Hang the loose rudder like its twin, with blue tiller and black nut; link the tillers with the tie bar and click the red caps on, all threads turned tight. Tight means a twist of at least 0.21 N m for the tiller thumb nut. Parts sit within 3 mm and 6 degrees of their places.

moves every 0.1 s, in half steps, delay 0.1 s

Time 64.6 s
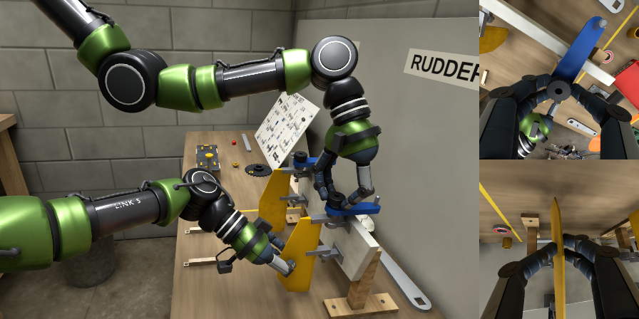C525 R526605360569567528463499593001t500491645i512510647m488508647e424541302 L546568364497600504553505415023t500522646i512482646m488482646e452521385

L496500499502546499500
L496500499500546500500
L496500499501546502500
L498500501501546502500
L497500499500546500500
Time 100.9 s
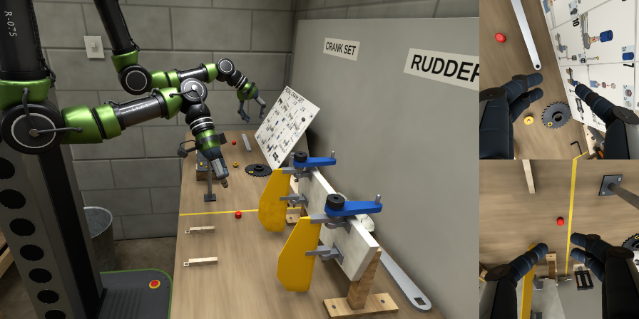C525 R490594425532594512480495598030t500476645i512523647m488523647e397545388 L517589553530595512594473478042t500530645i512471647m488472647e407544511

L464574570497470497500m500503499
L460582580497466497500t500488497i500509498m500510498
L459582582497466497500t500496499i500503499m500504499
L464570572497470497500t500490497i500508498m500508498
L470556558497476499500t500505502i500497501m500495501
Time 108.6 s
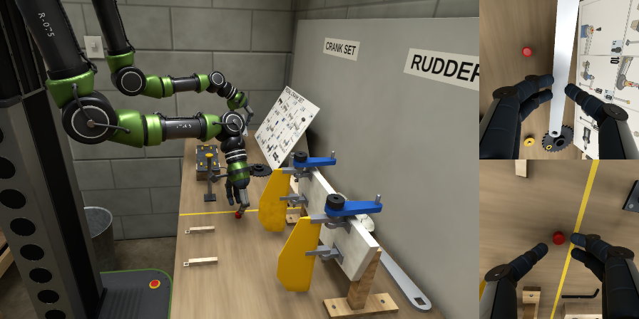C525 R502619430502600509461493592030t500476645i512523647m488523647e420544401 L507602565528595515596472502014t500516644i512485646m488485646e402545510

R500534500499500503500
R497524499
hold
hold
hold
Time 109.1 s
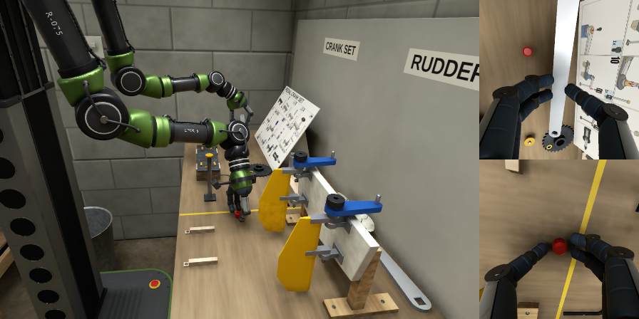C525 R502627430497600506461493592030t500476645i512523647m488523647e424543403 L507601565528595515596472502014t500516644i512485646m488485646e402545510

Rt500504500i500496500m500496500
Rt500505500i500495500m500495500
Rt500505500m500495500
R499500498t500505500i500495500m500495500
Rt500505500i500495500m500495500
Rt500505500i500495500m500495500
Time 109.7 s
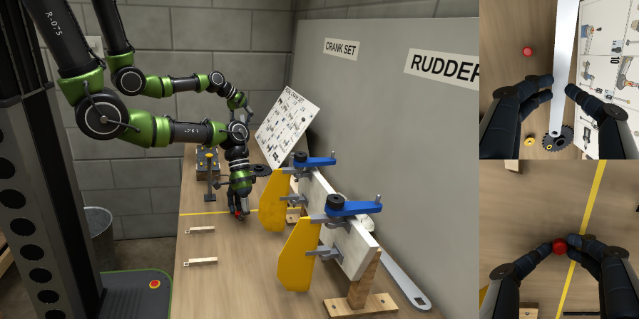C525 R502627430497600507461493592018t500482645i512518647m488517647e424543403 L507601565528595515596472502014t500516644i512485646m488485646e402545510

Rt500505500i500495500m500495500
Rt500500499i500495500m500498500
Rt500504499i500497499m500497499
Rt500512494i500492496m500491496
Rt500520491i500487494m500485494
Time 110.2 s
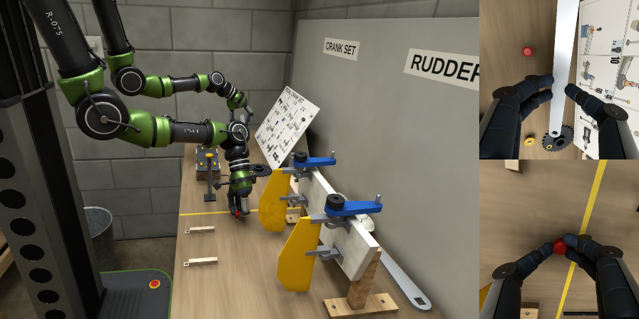C525 R502627430497600507461493592012t500485645i512513647m488514647e424543403 L507601565528595515596472502014t500516644i512485646m488485646e402545510

Rt500521490i500485493m500484493
Rt500519491
Rm500484493
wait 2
R497482499
R497464497 Lt500478490
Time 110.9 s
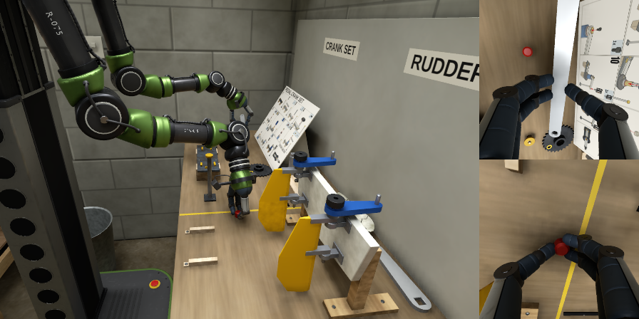C525 R502627430497600507461493592009t500488644i512513646m488513646e424543403 L507601565528595515596472502014t500516644i512485646m488485646e402545510

R495438491501502496500
R491422480501506489500
R482406462502510479500
R472398446501512470500
R463396436501512464500
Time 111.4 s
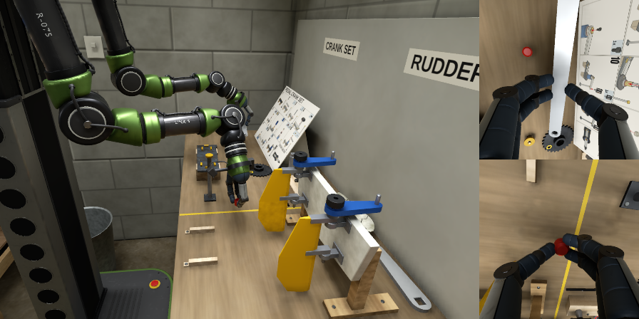C525 R501612426505600507464495593009t500488644i512513646m488513646e417544400 L507602565528595515596472502014t500516644i512485646m488485646e402545510

R462402434503512463500
R465418442502510468500
R475436453503508476500
R485462473502506487500
R494482487
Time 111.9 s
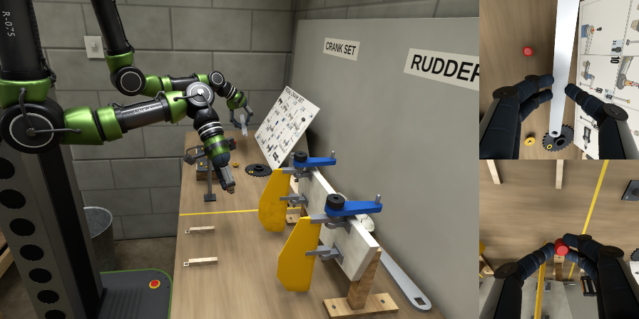C525 R495594414528596508471500596009t500488644i512513646m488513646e397545389 L506601565528595515596472502014t500516644i512485646m488485646e402545510

hold
hold
hold
B500499500
B500492500
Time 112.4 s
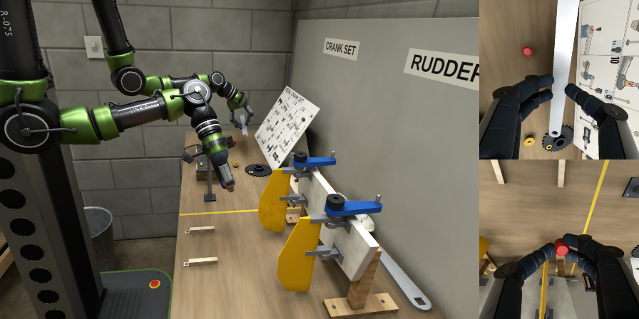C525 R495593414529595508472500596009t500488644i512513646m488513646e396545388 L507602565528595515596472502014t500516644i512485646m488485646e402545510

Rt500517492i500484493 B500479500
B500464501
B500452501
B500443501
R497500490502500499500 B500438501
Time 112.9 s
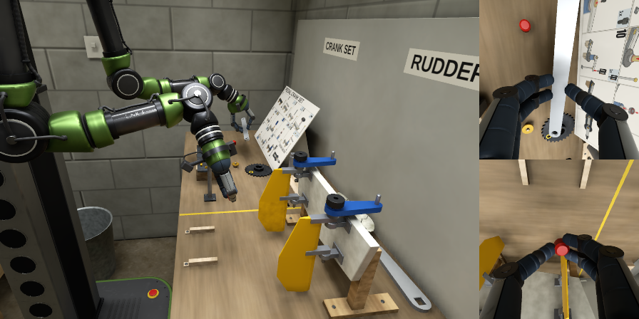C525 R496593402530595508472501596009t500488644i512513646m488513646e397545376 L508602553528595515596472502014t500516644i512485646m488485646e403545497

R497498499 B500438501
B500442501
B500450501
B500461501
B500475500
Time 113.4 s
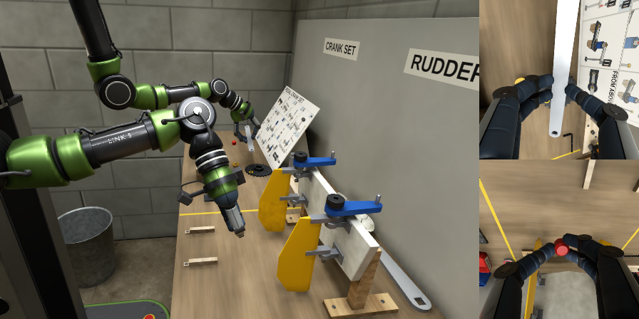C525 R501593368530595509471500596009t500488644i512513646m488513646e401545345 L512601520528595516596472503014t500516644i512485646m488485646e407545467

B500489500
hold
hold
hold
Lt500479491i500522489m500520491
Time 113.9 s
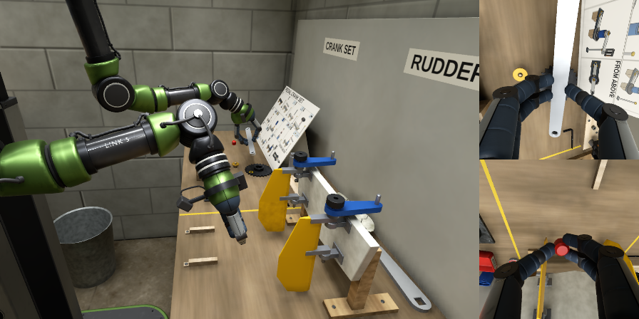C525 R501593365530595509471500596009t500488644i512513646m488513646e402545339 L512602517528595515596472503014t500516644i512485646m488485646e408545460

hold
hold
hold
hold
hold
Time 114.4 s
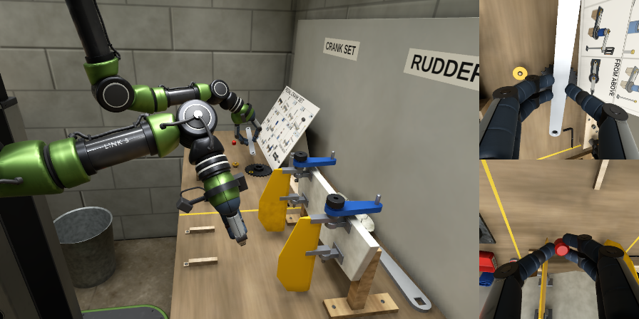C525 R502593364530595509471500596009t500488644i512513646m488513646e402545339 L513601516528595516596472503014t500517645i512486646m488486646e408545460

L496500493501508504500
L494502481504518507500
L492502469508528512500
L491504465511536513500
L491502465513540515500
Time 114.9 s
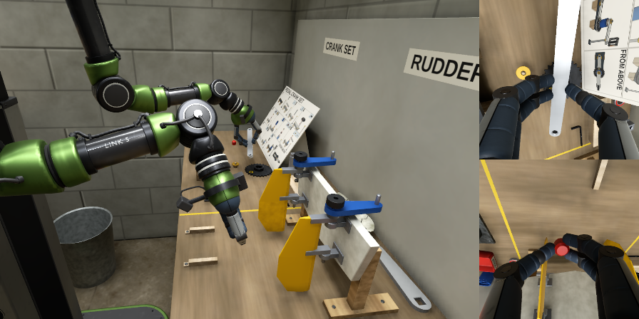C525 R501593365530595509471500596009t500488644i512513646m488513646e402545339 L512602513525596515597476492014t500517645i512486646m488486646e408545460

L494500466515544514500
L494496468514544512500
L497494470516544512500
L498494473516544510500
L501492477518544509500
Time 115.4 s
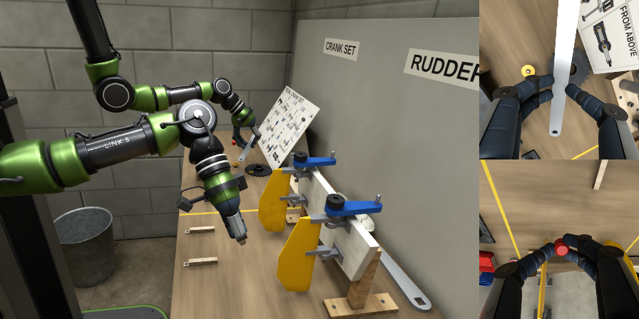C525 R501593365530595509471500596009t500488644i512513646m488513646e402545339 L511602507521596518592487462014t500517645i512486646m488486646e408545460

Rt500516493m500483493 L502490479517544507500
L504486480519544507500
L505484482521544506500
L505484484520544504500
L508484485520544504500
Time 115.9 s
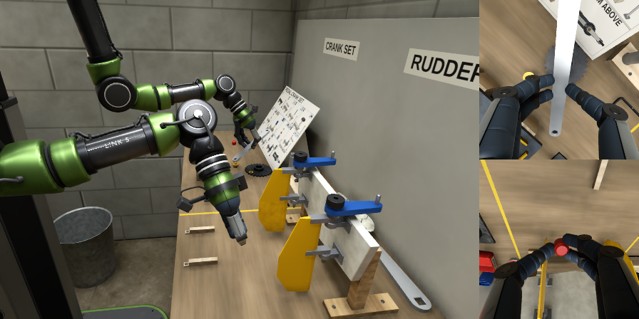C525 R502593365530595509471500596009t500487644i512513646m488513646e402545339 L512600502522594525573501431014t500517645i512486646m488486646e410544460

L508482487520544504500
L511480488520544504500t500478490i500520490m500519491
L513478488520544502500
L515478487521542502500
L517476486521542502500
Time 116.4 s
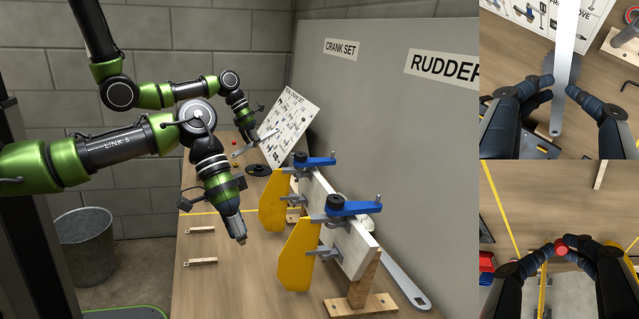C525 R502593365530595509471500596009t500487644i512513646m488513646e402545339 L515597500529591531547515413014t500517645i512486646m488486646e412544460

L517476488523542501500
L517474488521544502500
L517474488521544502500
L519472488521542502500
L520472490523542499500
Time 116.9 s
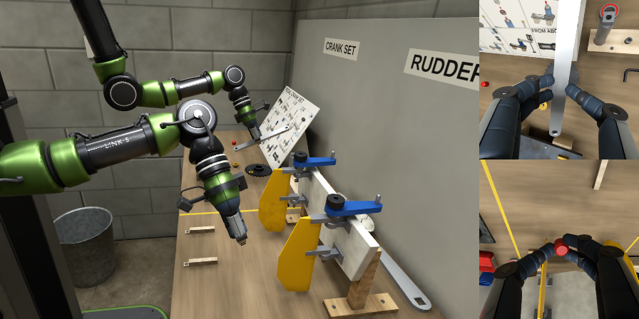C525 R501593365530595509471500596009t500487644i512513646m488513646e402545339 L519592498538586535520529406014t500517645i512486646m488486646e415544461

L521470487523542499500
L521470487523542499500
L523468486523542501500
L523468486523542501500
L522468484523542501500
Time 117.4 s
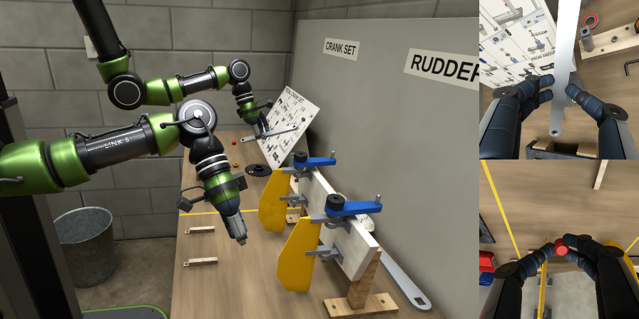C525 R501593365530595509471500596009t500487644i512513646m488513646e402545339 L524586495549580535488546412014t500517645i512486646m488486646e418543461

L522468484523542501500
L522468483523542501500
L524466482523542501500
L523464480523542501500
L523464480523542501500
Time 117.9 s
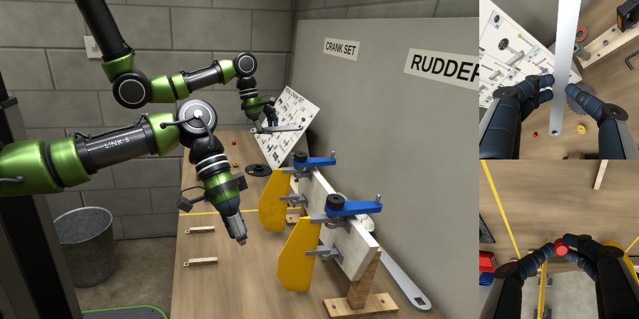C525 R501593365530595509471500596009t500487644i512513646m488513646e402545339 L530579492559574531462560429014t500517645i512486646m488486646e422542461

L523464480523544501500
L523464480523542501500
L522462478523542501500
L521464474524542503500
L523464474524542503500
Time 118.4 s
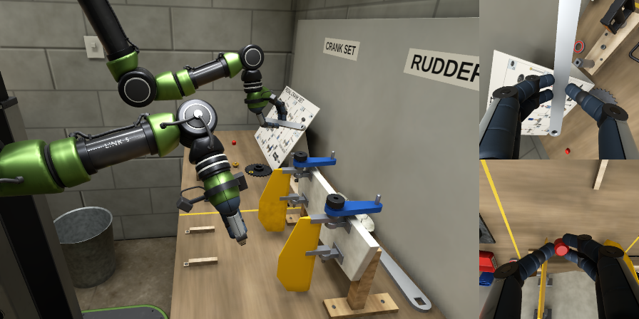C525 R502593365530595509471500596009t500487644i512513646m488513646e402545339 L536571487567570524443569456014t500517645i512486646m488486645e426540461

L521464474524542503500
L521464472524542503500
L519464473524542503500
L519464473522540503500
L512476479516528503500
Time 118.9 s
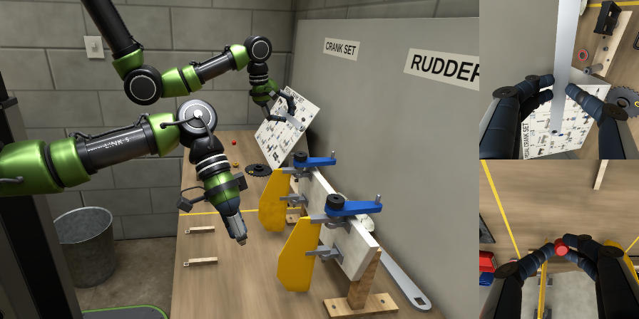C525 R502593365530595509471500596009t500487644i512513646m488513646e402545339 L541564482571569514432573489014t500517645i512486646m488486645e432539460

hold
hold
hold
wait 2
L503486491506514500500
L510476480515528501500
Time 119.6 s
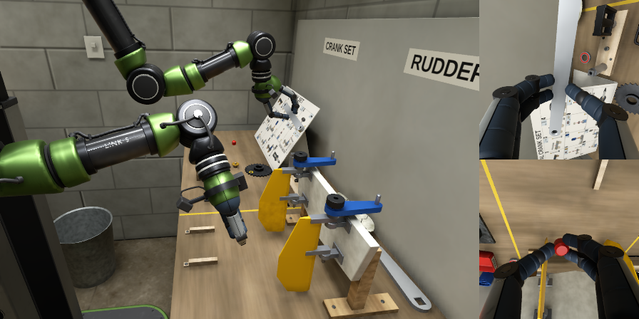C525 R501593365530595509471500596009t500487644i512513646m488513646e402545339 L542562480571569511431572499014t500517645i512486646m488486645e434538459

L516466470522540503500
L516466465523542505500
L516466465523542507500
L514466464523542507500
L512468465523542507500
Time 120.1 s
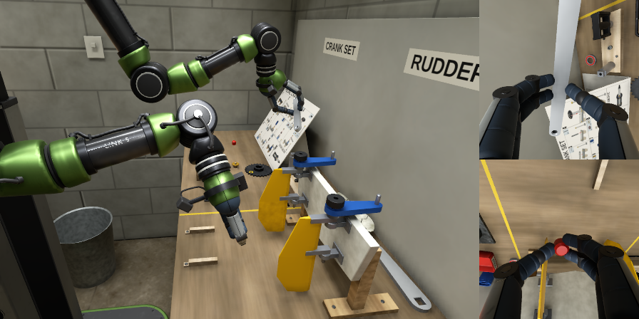C525 R502593365530595509471500596009t500487644i512513646m488513646e402545339 L546556474571570502432568526014t500517645i512486646m488486645e438536458

L511468463523542505500
L511472463523542507500
L511472463523542507500
L509474463521542508500
L507476462521542508500
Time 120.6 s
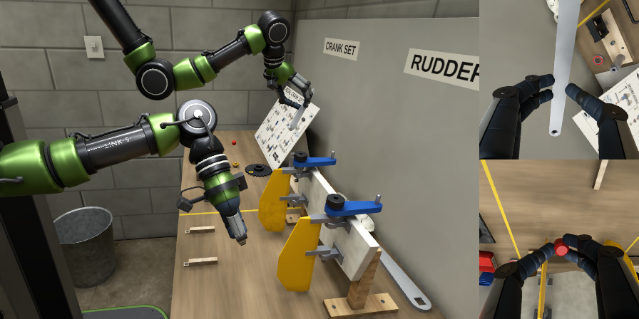C525 R501593365530595509471500596009t500487644i512513646m488513646e402545339 L549550466566575493441557558014t500517645i512486646m488486645e443533455

L507476462521542508500
L506478460521542508500
L504480461520542510500
L504482461520542510500
L502484461520542510500
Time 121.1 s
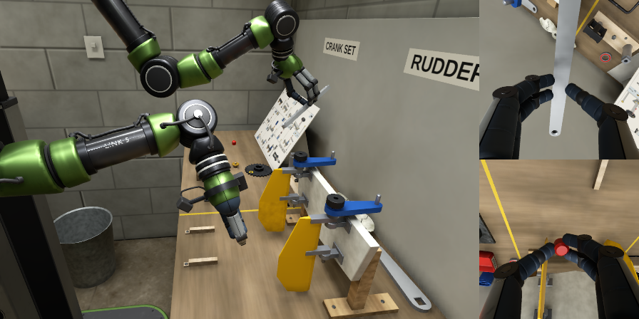C525 R502593365530595509471500596009t500487644i512513646m488513646e402545339 L551547459558580487458544579014t500517645i512486646m488486645e448531452

Rt500516493i500483492m500483492 L502486460520544510500
L502486461520544510500
L502488460520544510500
L501490462520542510500
Ri500486494 L500492460518542509500
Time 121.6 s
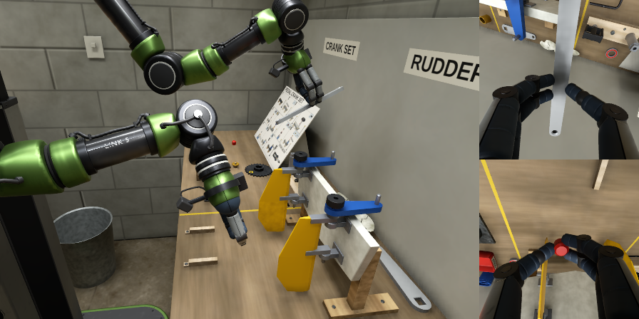C525 R502593365530595509471500596008t500487645i512512645m488513646e402545339 L552544450545588482486527595014t500517645i512486646m488486645e452528449

L499494463518542509500
L501496462518544509500
L501496462518544511500
L501498462518544511500
L498500461516544512500t500477490i500519491
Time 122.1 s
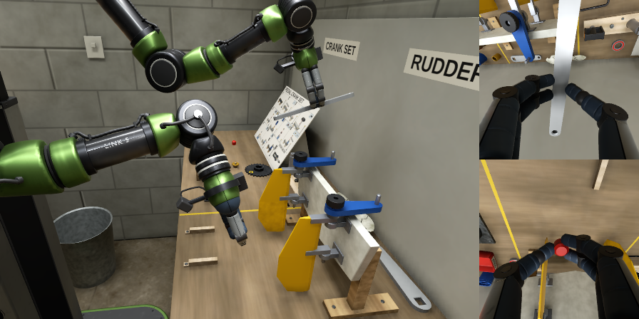C525 R502593365530595509471500596008t500487645i512511645m488513646e402545339 L552543441532593482516514598014t500517645i512486646m488486645e454526445

L498502461516544510500
L499502463516544510500
L498506461516544510500
L500508460515546508500
L500510460513546508500
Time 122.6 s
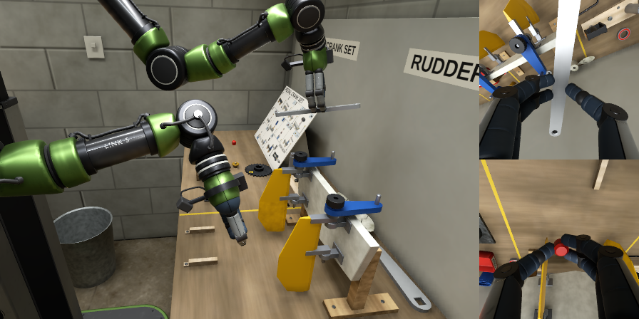C525 R502593365530595509471500596008t500487645i512511645m488513646e402545339 L552544433518597486546505589014t500517645i512486646m488486645e456523441

L499510458513546508500
L500512460513546508500
L499514456513546506500
L499518456513546506500
L499520456510546505500
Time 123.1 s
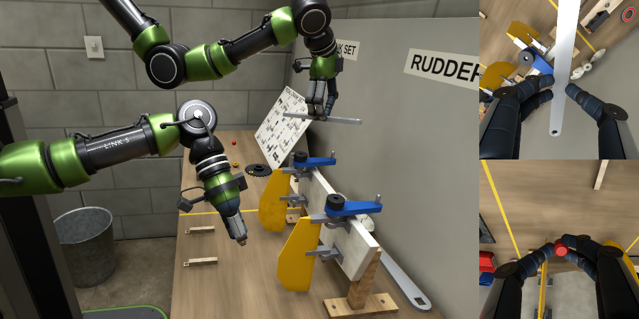C525 R502593365530595509471500596008t500487645i512511645m488513646e402545339 L553547425508599491571501571014t500517645i512486646m488486645e457522437

L500522454510546505500
L499522452508546506500
L499524450508546506500
L498526448506546505500
L496528449505544503500
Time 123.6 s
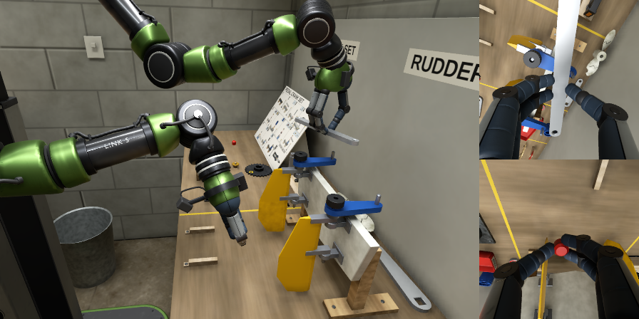C525 R502593365530595509471500596008t500487645i512511645m488513646e402545339 L553552415501600497590500543014t500517645i512486646m488486645e458521433

L496526455503538501500
L495520464503530501500
Ri500488495m500483492 L496512480501518502500
hold
hold
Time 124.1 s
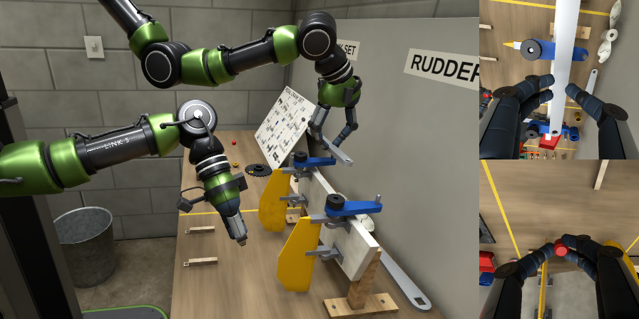C525 R502593364530595509471500596008t500487645i512511645m488513646e402545339 L553558405498600501599502514014t500517645i512486646m488486645e457520431

hold
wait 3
L495498504
hold
hold
hold
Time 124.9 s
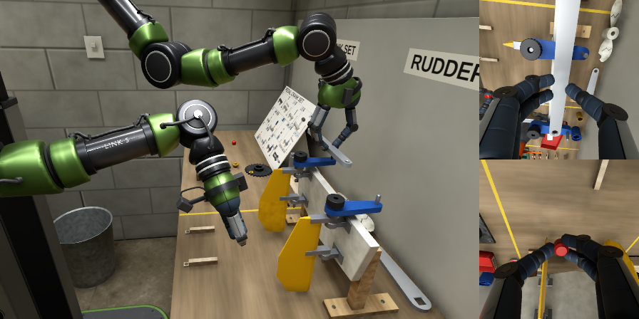C525 R502593364530595509471500596008t500487645i512511645m488513646e402545339 L553558405498600501599502513014t500517645i512486646m488486645e457520431

hold
L510498480502502499500
L523500459504502499500
L535502438506500498500
L539504431508500499500
L538504429
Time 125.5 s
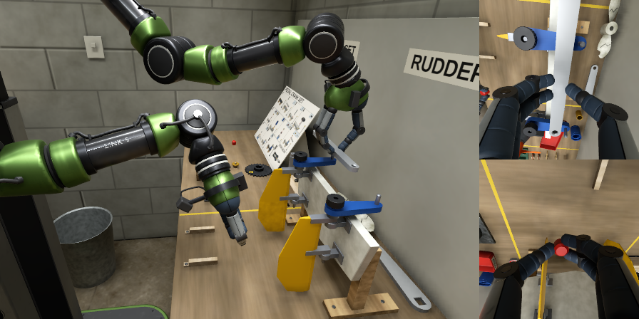C525 R501593365530595509471500596008t500487645i512511645m488513646e402545339 L556558400498600502599502513014t500517645i512486646m488486645e460516428

L536504434506500498500
L525510454504500499500
L513518475
Rt500517492m500482491 L504522492
L498520501
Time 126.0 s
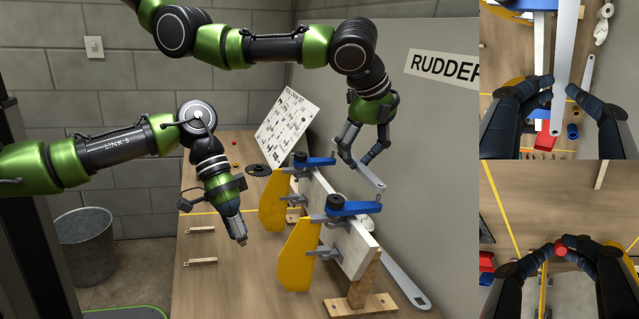C525 R502593364530595509471500596008t500487645i512511645m488513646e402545339 L564561387497600507599502513014t500517645i512486646m488486645e469501419

L497514505
L496512508
L496510508495500497500
L495510506491500499500
L497512505491500499500
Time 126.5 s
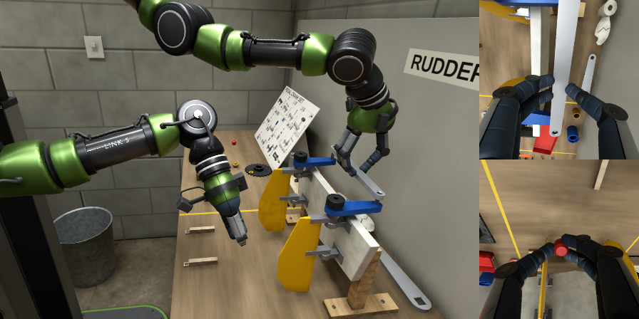C525 R502593364530595509471500596008t500487645i512511645m488513646e402545339 L564565388498600506599501513014t500517645i512486646m488486645e469501419

L497514505494500500500
L497518503
L496520501
L496514501
Ri500489496
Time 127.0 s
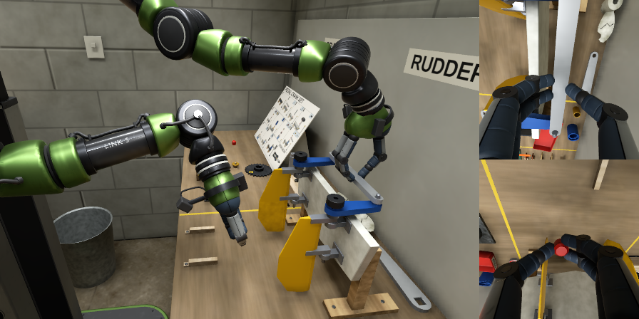C525 R502593364530595509471500596008t500487645i512511645m488513646e402545339 L564569388498600502599502513014t500517645i512486646m488486645e469503420

hold
hold
Lt500488495i500510496m500510496
Lt500499500i500501500m500501500
Lt500502500i500499500m500499500
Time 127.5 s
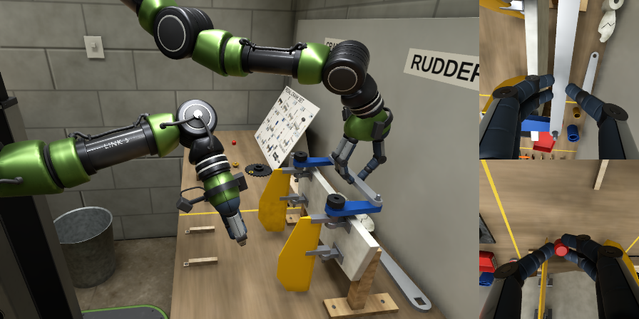C525 R501593364530595509471500596008t500487645i512511645m488513646e402545339 L564570388498600502599501513014t500517645i512486646m488486645e469502420

L496494501t500503500i500497500m500497500
L497476503t500503500i500497500m500497500
L497454509499498498500t500506500i500493500m500493500
L498434532497494499500i500493500
L494430559497486497500m500494500
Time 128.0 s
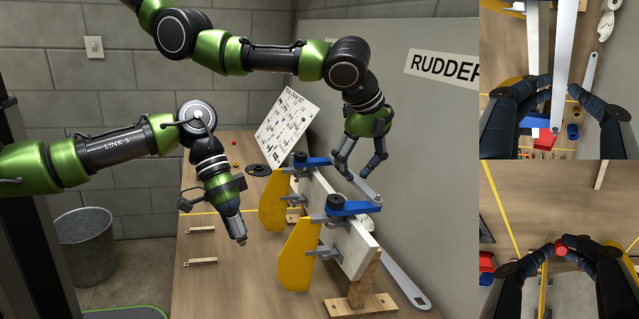C525 R502593364530595509471500596008t500487645i512511645m488513646e402545339 L564567388499600502599501513023t500522645i512482646m488482646e468503421

L487432586496480493500
L478440608494476487500
L469456619492474482500i500499501m500499501
L460472626491472478500
L458492627492474475500
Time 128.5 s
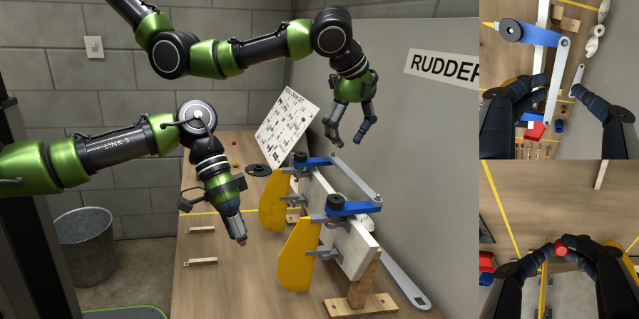C525 R502593364530595509471500596008t500487645i512511645m488513646e402545339 L561553405506600498596495527032t500525645i512476646m488476646e461516430

L458506627495476477500
L460518626497478478500
L462526625498480480500
L462532623501482483500
L461536622501484485500
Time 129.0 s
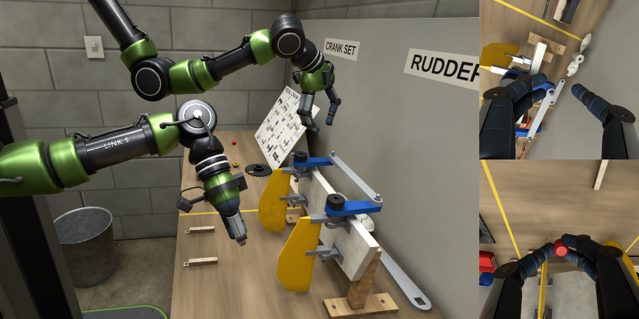C525 R501593365530595509471500596008t500487645i512511645m488513646e402545339 L554554429522597496589482542033t500525645i512475647m488475647e444532443

L460540620503484489500
L458544618503486491500
L455546617504486492500
L452548614505486494500
L451550610503486497500
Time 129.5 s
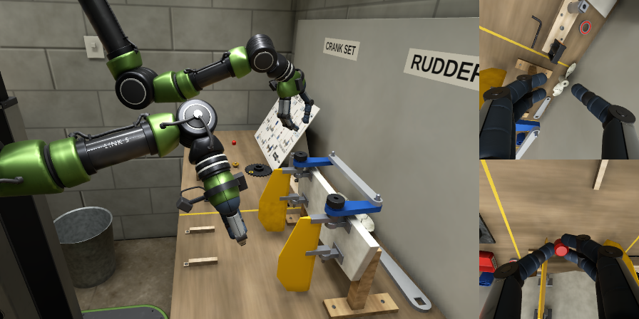C525 R501593365530595509471500596008t500487645i512511645m488513646e402545339 L545562455531595500581473552033t500525645i512475647m488475647e429540451

L449552609503488497500
L445552606504488499500
L440554603504488501500
L437554600504486501500
L437554593503488501500
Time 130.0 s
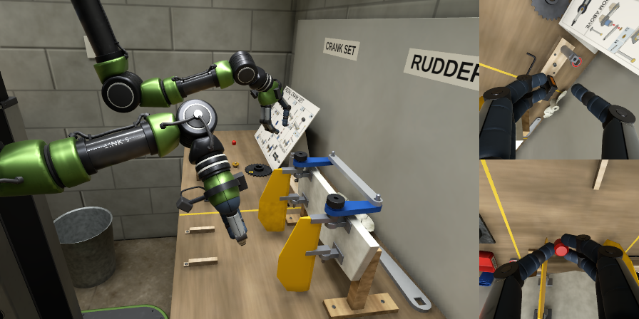C525 R501593365530595509471500596008t500487645i512511645m488513646e402545339 L533575481533594506575470559033t500525645i512475647m488475647e417543456

L443546579503490501500
L452538561501492504500
L470522537
L485510517503496501500
hold
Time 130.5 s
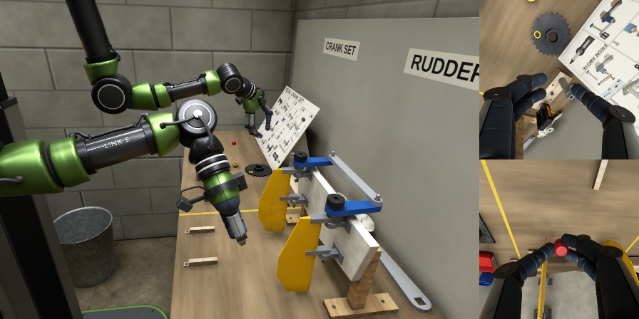C525 R501593365530595509471500596008t500487645i512511645m488513646e402545339 L522584496531595509571470564033t500525645i512475647m488475647e410545457

hold
L497498499500500500500
hold
hold
B500501500
B500508500
